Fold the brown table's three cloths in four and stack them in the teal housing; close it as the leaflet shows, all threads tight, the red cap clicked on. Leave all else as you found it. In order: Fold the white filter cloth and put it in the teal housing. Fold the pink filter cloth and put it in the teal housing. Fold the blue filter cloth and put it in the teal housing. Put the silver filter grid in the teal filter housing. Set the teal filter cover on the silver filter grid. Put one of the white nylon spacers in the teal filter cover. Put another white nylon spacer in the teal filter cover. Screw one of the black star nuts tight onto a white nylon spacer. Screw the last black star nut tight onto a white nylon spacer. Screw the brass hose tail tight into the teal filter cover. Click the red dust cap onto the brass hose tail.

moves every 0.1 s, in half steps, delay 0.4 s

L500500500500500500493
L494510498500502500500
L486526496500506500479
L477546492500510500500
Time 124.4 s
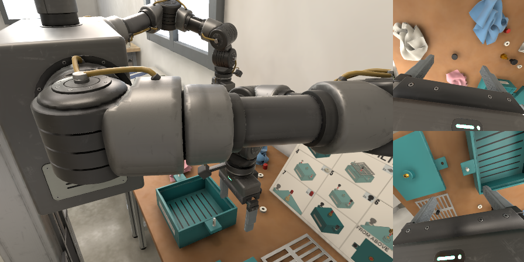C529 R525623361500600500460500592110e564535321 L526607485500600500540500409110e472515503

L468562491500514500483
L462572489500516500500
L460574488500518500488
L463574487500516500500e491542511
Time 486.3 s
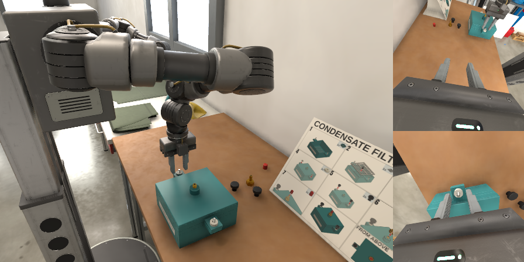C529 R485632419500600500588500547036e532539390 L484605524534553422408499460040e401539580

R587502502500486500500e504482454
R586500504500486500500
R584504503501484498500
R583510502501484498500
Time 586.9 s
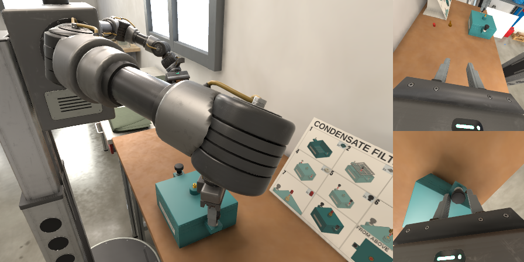C529 R512632365500600500479500402040e514539309 L484605524534553422408499460040e401539580

R500500500501388498500
R498500499500388500500
R498500499500388500500
R500498500500388500500
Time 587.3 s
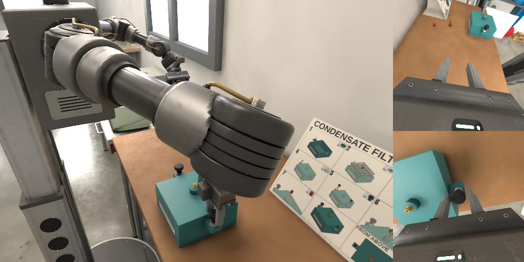C529 R512632365500600500553500415040e513539309 L484605524534553422409499460040e401538580

R500500500500388500500e502498501
R500500500500388500500
R499500502500400500500
R500498500500422500500
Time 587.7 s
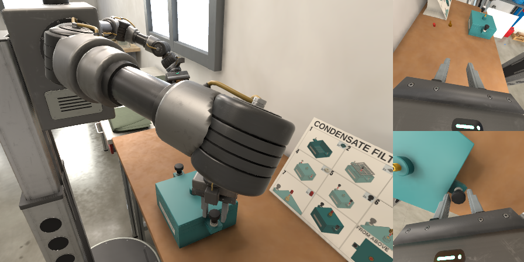C529 R512632365500600500597500476040e513539309 L484605524534553422409499460040e401538580

R500500500500448500500
R500500500502476501500
hold
R500500500500500500500
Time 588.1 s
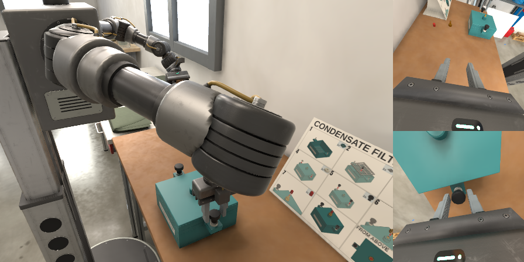C529 R512632365500600500587500549040e514539309 L484605524534553422408499460040e401539580

R500500500500500500460
hold
hold
hold
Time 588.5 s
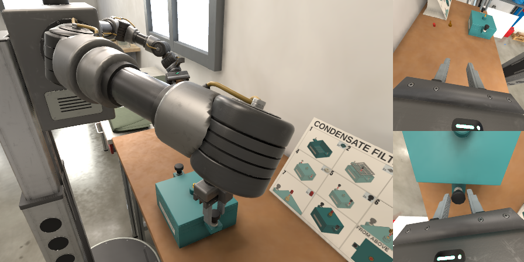C529 R512632365500600500574500568040e513539309 L484605524534553422409499460040e401539580

hold
hold
hold
hold
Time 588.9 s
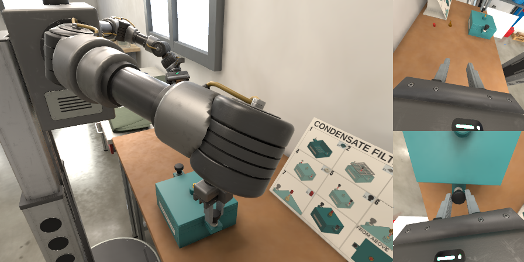C529 R512632365500600500573500568030e513539309 L484605524534553422409499460040e401539580

R500500500500522500500
R500500500498546499500e504494501
R500500500498576499500
R500500500500598500500
R500500500500610500500
R500500500500612500500
R498500499500610500500e502496501
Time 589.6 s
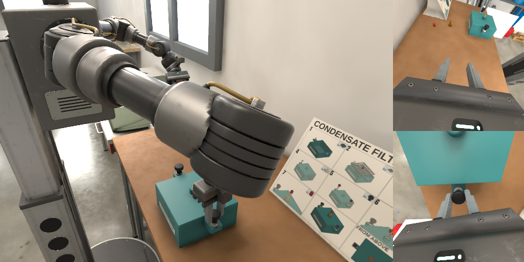C529 R512632365500600500586500552030e514538309 L484605524534553422409499460040e401538580

R498500499500612500500
R498500499500612500500
R498500499500612500500
R498500499500612500500
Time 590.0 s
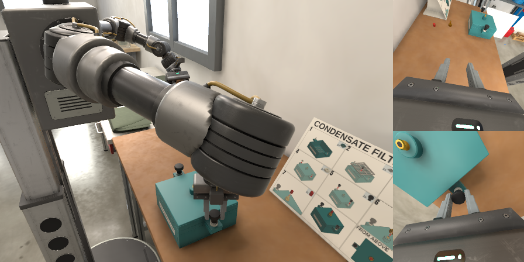C529 R512632365500600500599500489030e513539309 L484605524534553422409499460040e401538580

R498500499500612500500
R497500501500612500500e502498501
R497500501500612500500
R497500501502612501500
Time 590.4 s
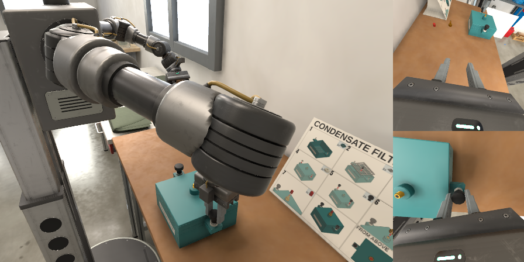C529 R512632365500600500564500423030e513539309 L485605524534553422409499460040e401539580

R497500501502612501500
R497500501500612500500e503496502
R497500501500612500500
R499500502502612501500
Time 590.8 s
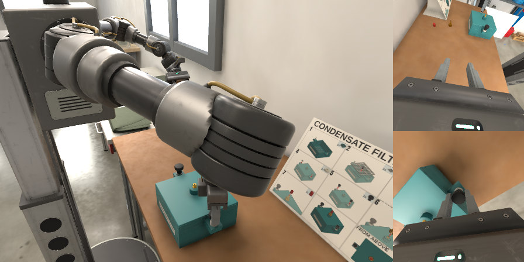C529 R512632365501600500492500400030e513539309 L485605524534553422409499460040e401538580

R499500502502610501500
R499500502502612501500
R499500502500612500500
R499500502500612500500e502498501
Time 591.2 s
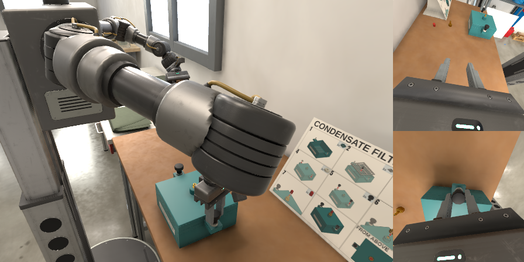C529 R512632364501600500424500435030e514538309 L485605524534553422408499460040e401539580

R499500502500612500500
R499500502500612500500
R501500503500608500500
R501500503500590500500
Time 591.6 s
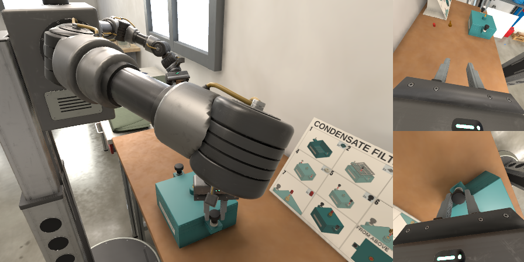C529 R512632364500600500400500505030e513539309 L484605524534553422408499460040e401539580

R501500503500566500500e503496502
R501500503500538500500
hold
hold
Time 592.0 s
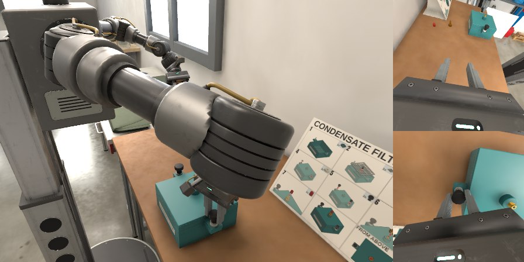C529 R512632364500600500432500574030e513539309 L484605524534553422408499460040e401539580

hold
R500500500500500500500
hold
hold
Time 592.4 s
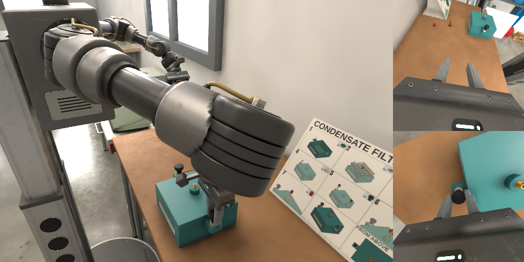C529 R512632365500600500459500591030e513539309 L484605524534553422409499460040e401539580

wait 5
R500500500500500500510
hold
hold
hold
R500500500500496500500
R500500500500476500500
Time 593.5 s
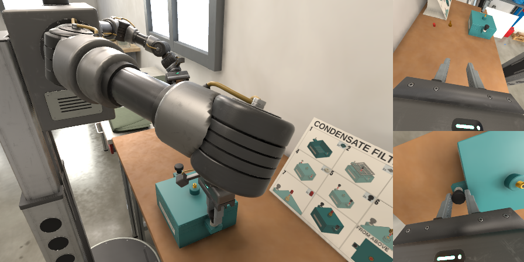C529 R512632365500600500459500591034e513539309 L484605524534553422409499460040e401539580

R500500500500450500500
R500500500500422500500
R500500500501402498500
R500500500501392498500
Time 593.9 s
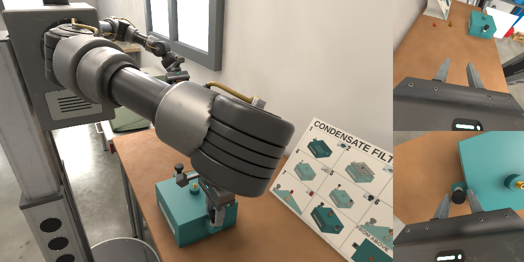C529 R512632365500600500456500590040e513539309 L484605524534553422409499460040e401539580

R500500500500388500500e503494502
R499500502500388500500
R500500500500388500500
R500500500500388500500
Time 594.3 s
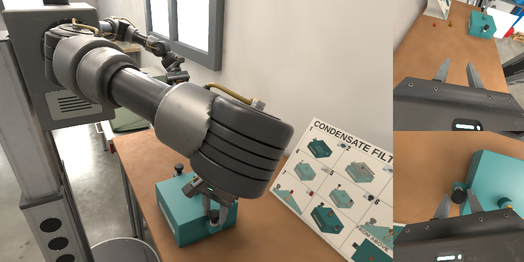C529 R512632365500600500410500545040e513539309 L484605524534553422409499460040e401539580

R500500500500388500500
R500500500500388500500
R498500499500388500500e502496501
R500500500501388498500
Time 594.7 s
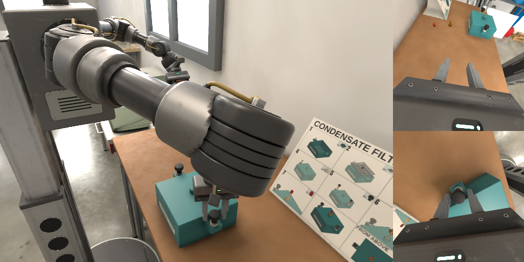C529 R512632365500600500402500478040e513539309 L484605524534553422409499460040e401539580

R500498500501388498500
R500500500500388500500
R500500500500388500500
R500500500500390500500e502498501
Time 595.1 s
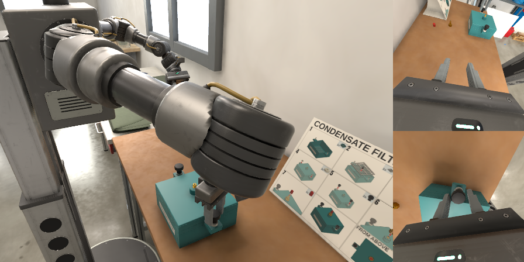C529 R512632365500600500454500411040e513539309 L484605524534553422409499460040e401538580

R500500500500390500500
R500500500500390500500
R500500500500388500500
R498500499501388498500e500494500
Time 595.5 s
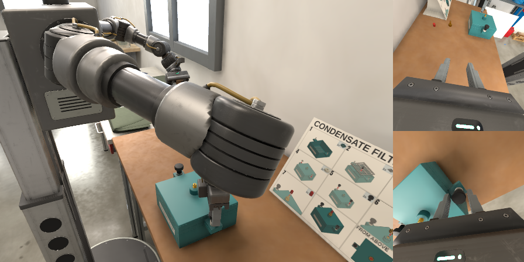C529 R512632365500600500520500402040e513539309 L484605524534553422409499460040e401539580

R498500499500388500500
R500498500500388500500
R500500500500388500500
R500500500500388500500
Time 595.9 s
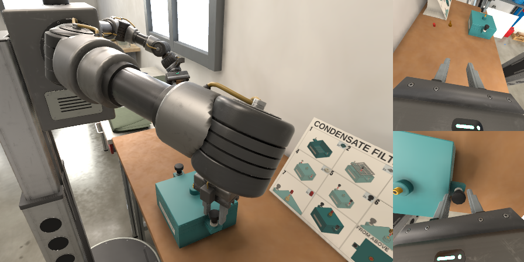C529 R512632365500600500587500451040e514539309 L484605524534553422409499460040e401539580

R500500500500394500500
R500500500500412500500
R500500500500436500500
R500500500500464500500
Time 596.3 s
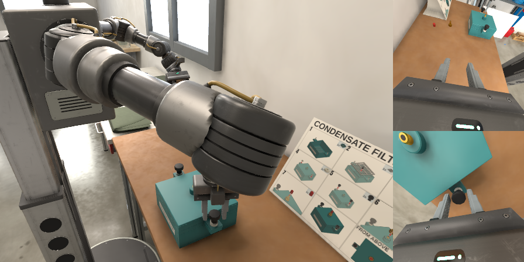C529 R512632365500600500599500517040e514539310 L484605524534553422409499460040e401539580

Re503492502
hold
R500498500500502500460
hold
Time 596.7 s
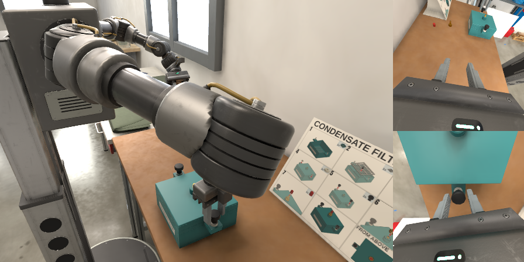C529 R512632365501600500575500566040e513539309 L484605524534553422409499460040e401539580

hold
hold
hold
hold
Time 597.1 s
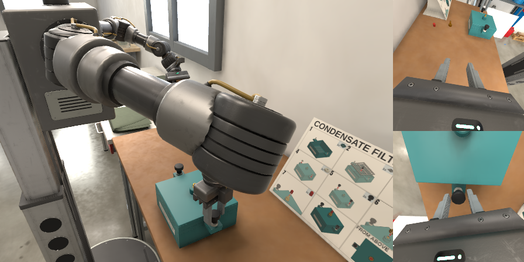C529 R512632365500600500574500568038e514538310 L484605524534553422409499460040e401539580

R500500500500520500500
R500500500500546500500
R500500500500576500500
R500500500500598500500
R500500500500608500500
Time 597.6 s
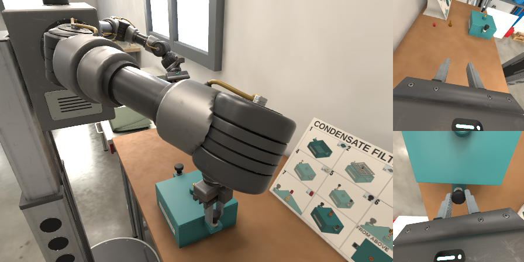C529 R512632365500600500574500567030e514538310 L484605524534553422409499460040e401539580

R500500500500610500500
R498500499500612500500e501496498
R498500499500612500500
R498500499500612500500
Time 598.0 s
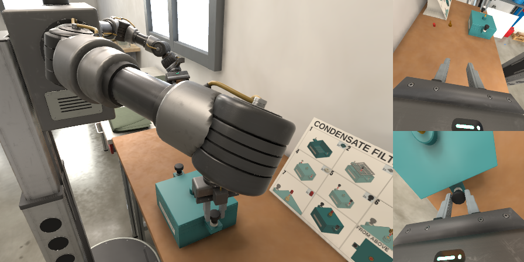C529 R512632365500600500598500518030e514539310 L484605524534553422409499460040e401539580

R498500499500612500500
R498500499500612500500
R497500501500612500500e500500500
R497500501500612500500
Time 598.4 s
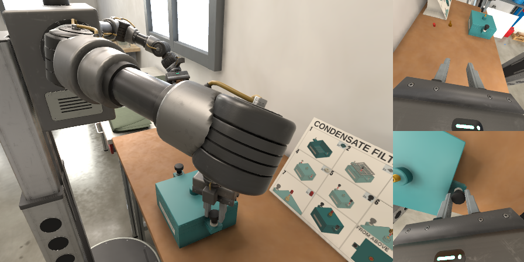C529 R512632365500600500583500444030e514539310 L485605524534553422409499460040e401539580

R497500501500612500500
R497500501500612500500e502498501
R497500501500612500500
R497500501500612500500
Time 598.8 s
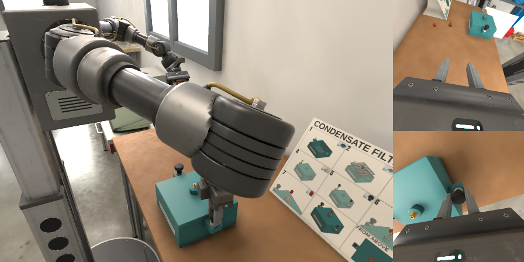C529 R512632365500600500521500402030e513539309 L485605524534553422409499460040e401539580

R497500501500612500500
R499500502500612500500
R499500502500612500500e502500501
R499500502500612500500
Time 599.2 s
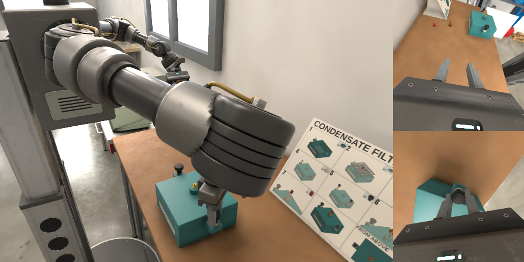C529 R512632365500600500447500415030e513539309 L485605524534553422408499460040e401539580

R499500502500614500500
R499500502500614500500e502498501
R499500502500612500500
R499500502500610500500
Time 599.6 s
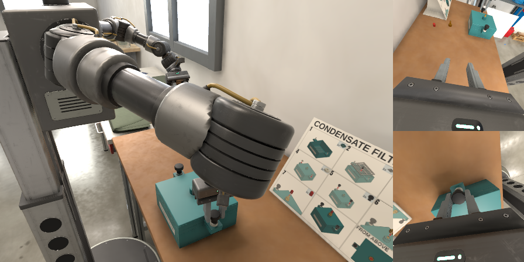C529 R512632364500600500403500476030e513539309 L484605524534553422408499460040e401539580

R499500502500608500500
R501500503500590500500
R501500503500568500500e502498501
R501500503500538500500
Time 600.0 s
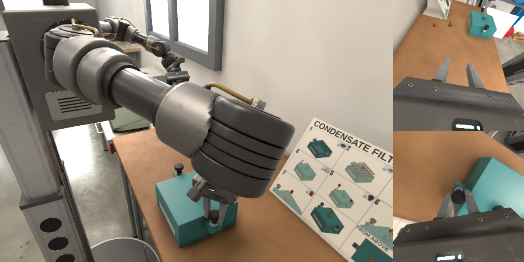C529 R512632364500600500414500552030e513539309 L484605524534553422408499460040e401539580

hold
hold
hold
R502500501501498498510
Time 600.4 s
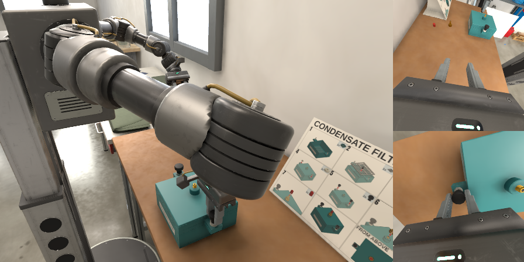C529 R512632365500600500456500590030e513540309 L484605524534553422409499460040e401539580

hold
hold
R500500500500500500500
hold
hold
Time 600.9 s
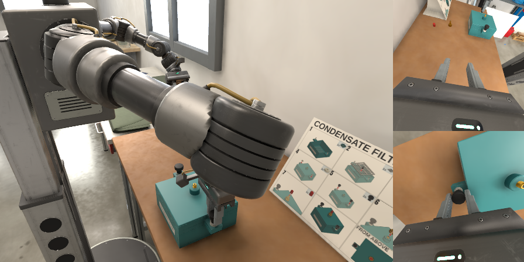C529 R512632365500600500459500591030e513539309 L484605524534553422409499460040e401539580

R498500499500488500500
R500500500500468500500
R500500500500440500500
R500500500500414500500
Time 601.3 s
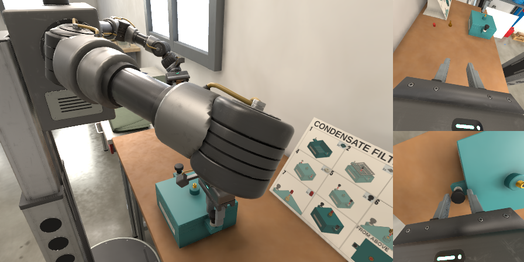C529 R512632365500600500458500591040e513539309 L484605524534553422409499460040e401539580

R500500500500396500500e503494502
R500500500500388500500
R500500500500388500500
R500500500500388500500
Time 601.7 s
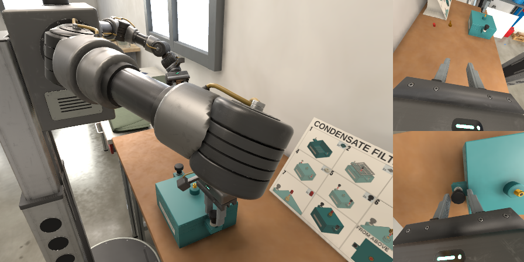C529 R512632365500600500440500580040e513539309 L484605524534553422409499460040e401539580

R500500500500388500500
R500500500501388498500
R500500500501388498500e500496500
R500500500500388500500
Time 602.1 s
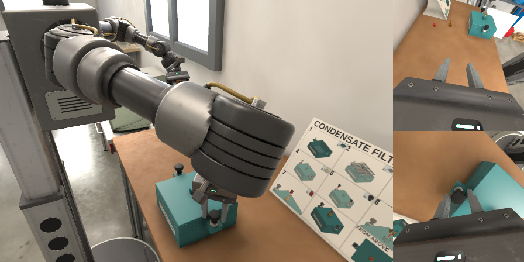C529 R512632365500600500402500519040e513539309 L484605524534553422408499460040e401539580

R500500500500388500500
R500500500500388500500
R500498500501388498500
R498500499501388498500e500496500
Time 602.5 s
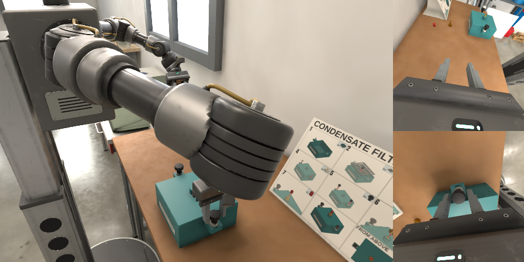C529 R512632365500600500416500445040e513539309 L484605524534553422409499460040e401539580

R498500499500388500500
R500500500500390500500
R500500500500390500500
R500500500500388500500
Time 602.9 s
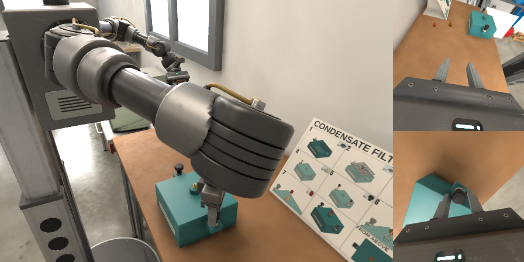C529 R512632365500600500479500402040e513539309 L484605524534553422409499460040e401539580

R500498500500386500500e502498501
R500500500500388500500
R500500500501388498500
R500500500500390500500e501496498
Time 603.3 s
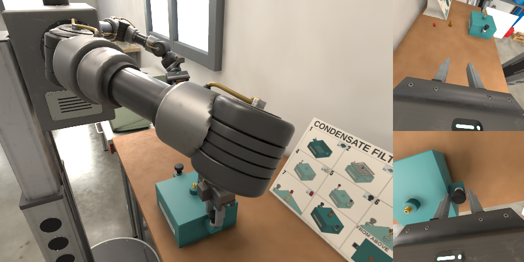C529 R512632365500600500552500415040e513539309 L484605524534553422408499460040e401539580

R500500500500388500500
R500500500500388500500
R498500499500400500500
R500498500500420500500
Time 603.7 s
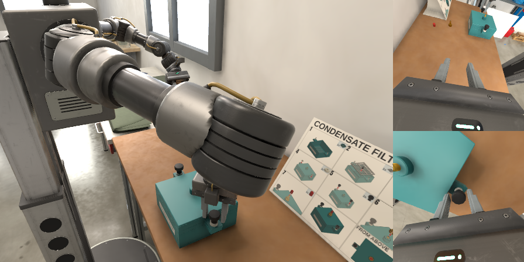C529 R512632365500600500597500477040e513539309 L484605524534553422409499460040e401539580

R500500500500450500500
R500500500500476500500
hold
hold
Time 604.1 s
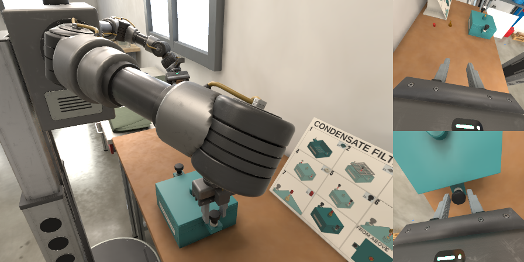C529 R512632365500600500587500549040e513539309 L484605524534553422409499460040e401539580

R500500500500500500460
hold
hold
R500500500
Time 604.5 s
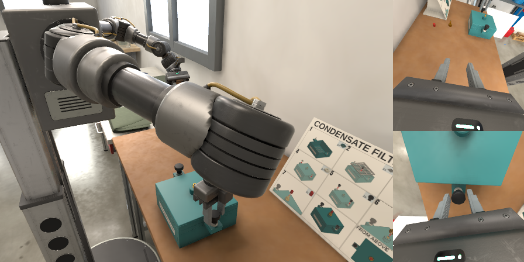C529 R512632365500600500573500568040e513539309 L484605524534553422409499460040e401539580

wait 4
R500500500500522500500
R500500500500548500500e503494502
R500500500500576500500
R500500500500598500500
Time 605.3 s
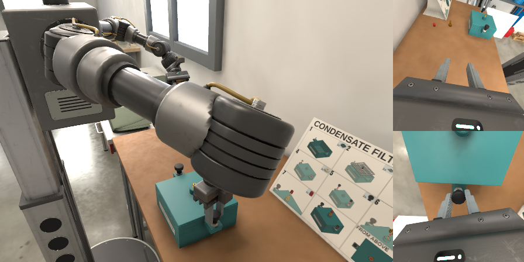C529 R512632365500600500573500568030e513539309 L484605524534553422409499460040e401539580

R500500500500610500500
R500500500500612500500
R500500500500610500500
R500500500500610500500e502496501
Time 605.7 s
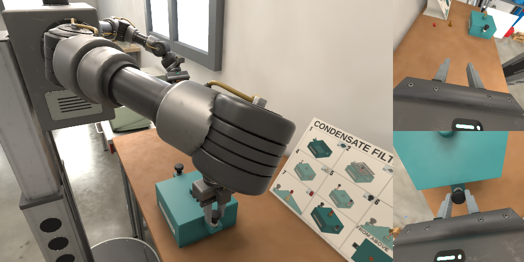C529 R512632365500600500590500545030e514539310 L484605524534553422409499460040e401539580

R500500500500612500500
R498500499500612500500
R498500499500612500500
R497500501500612500500
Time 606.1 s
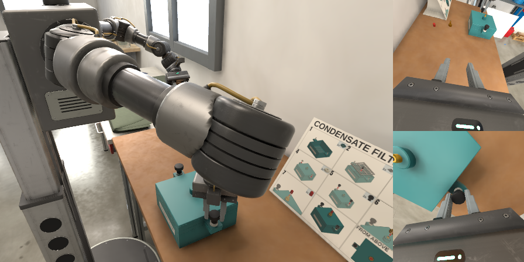C529 R512632365500600500592500462030e514539310 L484605524534553422409499460040e401539580

R497500501500612500500e502498501
R497500501500612500500
R497500501500612500500
R499500502500612500500
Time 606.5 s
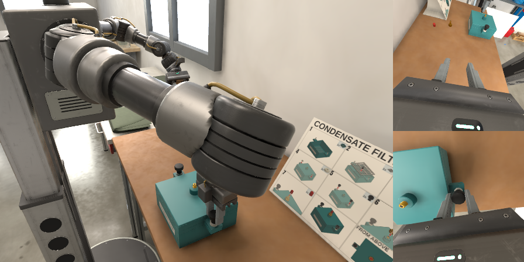C529 R512632365500600500548500412030e513539309 L485605524534553422409499460040e401539580

R499500502500612500500
R499500502500612500500e502498501
R499500502500610500500
R499500502500612500500
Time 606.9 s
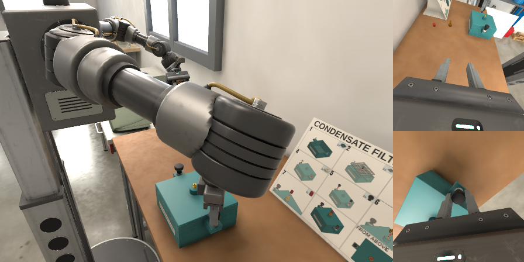C529 R512632365500600500463500407030e513539309 L485605524534553422408499460040e401539580

R499500502500612500500
R499500502500612500500e502498501
R499500502500612500500
R499500502500612500500
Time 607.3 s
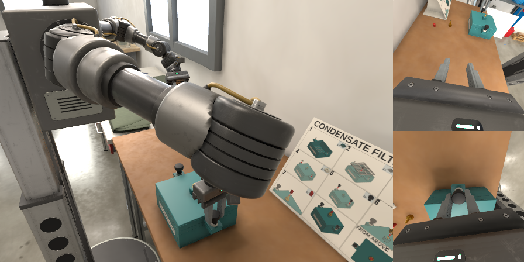C529 R512632365500600500413500450030e513539309 L484605524534553422409499460040e401539580

R499500502500612500500
R499500502500608500500
R499500502500590500500e502498501
R499500502500566500500
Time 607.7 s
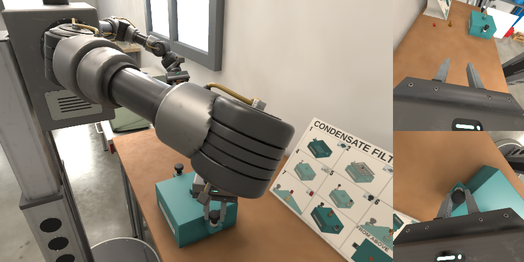C529 R512632365500600500403500525030e513539309 L484605524534553422408499460040e401539580

R499500502500538500500
hold
hold
hold
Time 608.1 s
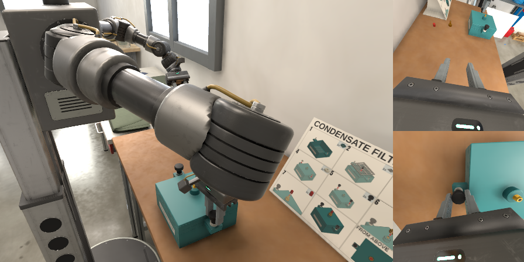C529 R512632365500600500444500583030e513540309 L484605524534553422409499460040e401539580

R500500500500500500510
hold
hold
hold
